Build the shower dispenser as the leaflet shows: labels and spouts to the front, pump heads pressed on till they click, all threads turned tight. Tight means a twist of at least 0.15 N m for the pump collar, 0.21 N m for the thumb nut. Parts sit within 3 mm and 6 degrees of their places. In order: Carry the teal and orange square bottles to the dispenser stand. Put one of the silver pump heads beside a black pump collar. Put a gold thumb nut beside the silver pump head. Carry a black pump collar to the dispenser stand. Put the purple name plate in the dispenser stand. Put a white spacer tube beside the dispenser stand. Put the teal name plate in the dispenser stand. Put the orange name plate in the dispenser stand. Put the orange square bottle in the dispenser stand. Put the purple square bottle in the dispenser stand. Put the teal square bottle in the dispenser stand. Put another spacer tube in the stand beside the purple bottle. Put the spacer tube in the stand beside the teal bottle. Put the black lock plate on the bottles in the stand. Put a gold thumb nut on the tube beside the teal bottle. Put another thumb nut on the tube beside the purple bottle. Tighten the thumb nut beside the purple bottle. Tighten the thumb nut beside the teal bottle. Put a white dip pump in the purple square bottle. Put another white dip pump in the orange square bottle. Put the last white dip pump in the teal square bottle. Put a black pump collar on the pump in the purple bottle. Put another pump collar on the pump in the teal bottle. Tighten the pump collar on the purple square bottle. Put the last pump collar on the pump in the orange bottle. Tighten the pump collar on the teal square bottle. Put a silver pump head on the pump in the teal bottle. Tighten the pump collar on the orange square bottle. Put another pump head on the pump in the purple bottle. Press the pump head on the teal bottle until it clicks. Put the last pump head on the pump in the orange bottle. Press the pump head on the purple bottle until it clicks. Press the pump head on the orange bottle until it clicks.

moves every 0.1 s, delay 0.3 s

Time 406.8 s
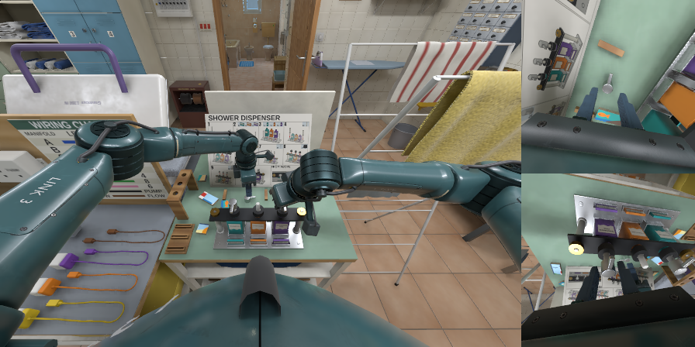C544 R517601323484591539407500463033e601556297 L491626358500600500518500402037e438546310 E500544

R500488500488500496500e492486508 L498531500
R500495499485500494500 L500528499
R500498499484500494500 L501517499
R500499499484500494500 L500506500500500500477
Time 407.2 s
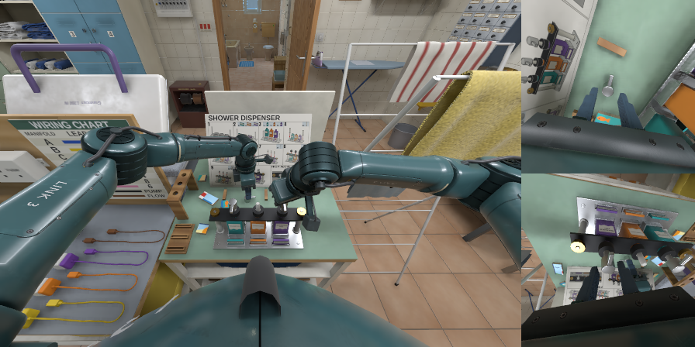C544 R517598323486593535407500463033e600554298 L490632358500600500519500402037e439550310 E500544

R500498499485500494500
R500498499487500495500
R500498500492500497500
hold
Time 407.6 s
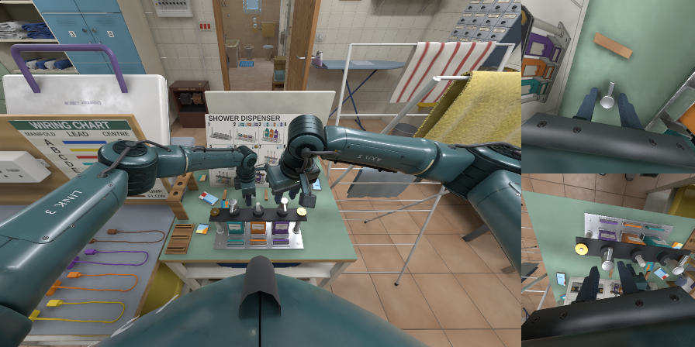C544 R517597323494599515407500463033e594551302 L490640357500600500519500402037e441555309 E500544

hold
hold
R500501500500500500475
hold
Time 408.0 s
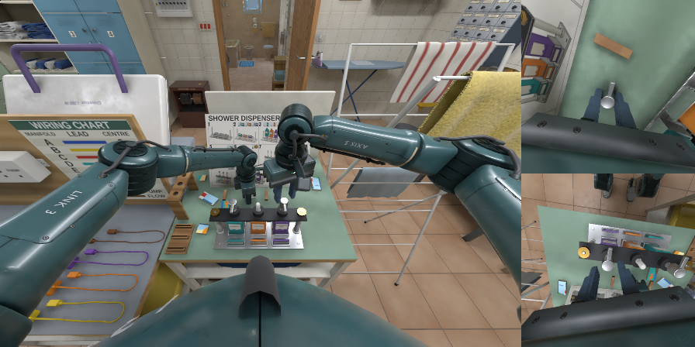C544 R517596323500600500407500463033e590550304 L490640357500600500519500402023e441555309 E500544

hold
hold
hold
hold
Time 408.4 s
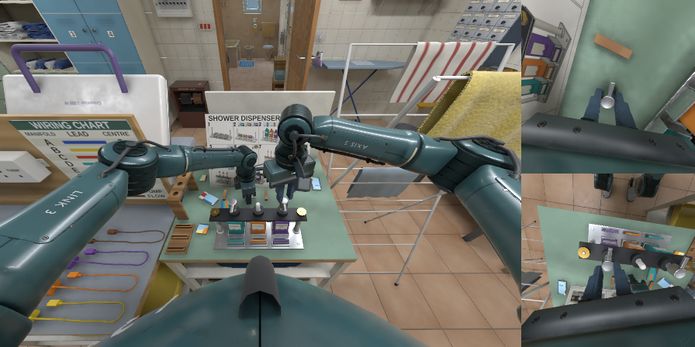C544 R517596323500600500407500463020e590550304 L490640358500600500519500402023e441555309 E500544

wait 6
R500503500
R500510500
R501515500
R501516500
R501519500
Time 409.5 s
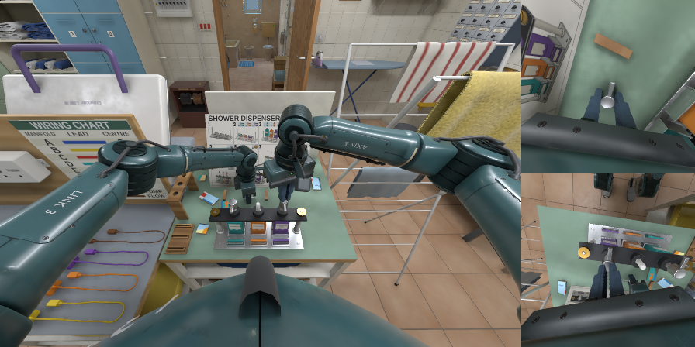C544 R517597323500600500407500463006e590550304 L490640358500600500519500402023e441555309 E500544

hold
hold
R501514500
hold
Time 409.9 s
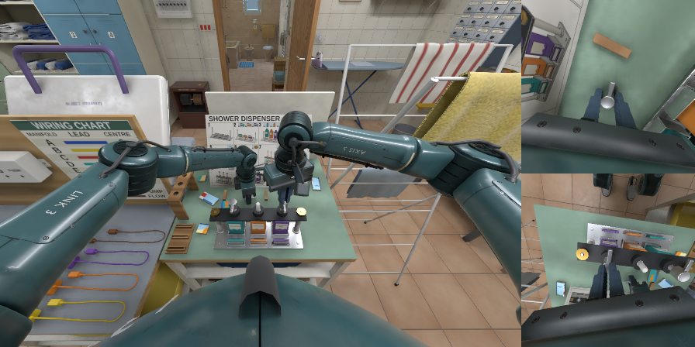C544 R517600323500600501407500463006e590552304 L490640358500600500519500402023e441555310 E500544

hold
hold
L499501503
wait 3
R501506500
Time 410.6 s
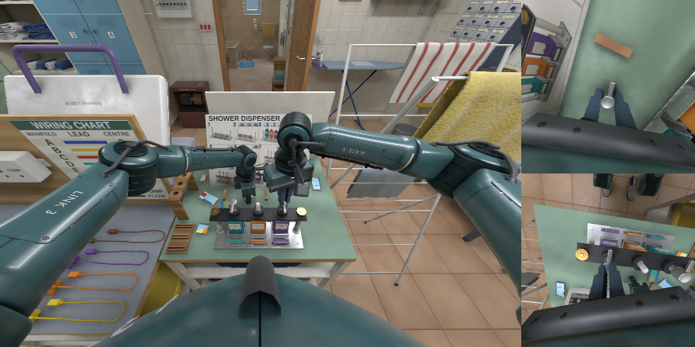C544 R517600323500600501407500463006e590552304 L490640358500600500520500402023e441555310 E500544

R500499500499500500528
R500498500
R500498500
hold
hold
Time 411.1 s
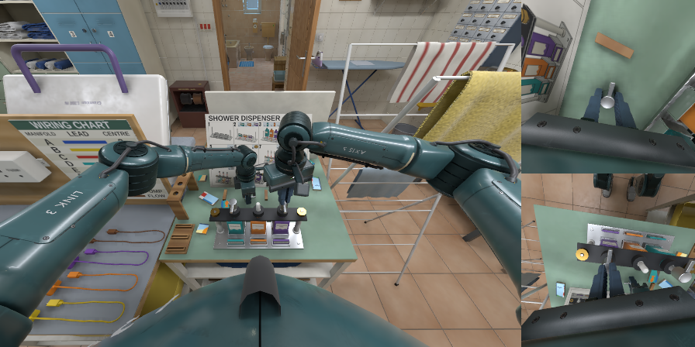C544 R517599323500600500407500463008e590552304 L490640358500600500519500402023e441555309 E500544

hold
R500501500
R501510500
R501519500
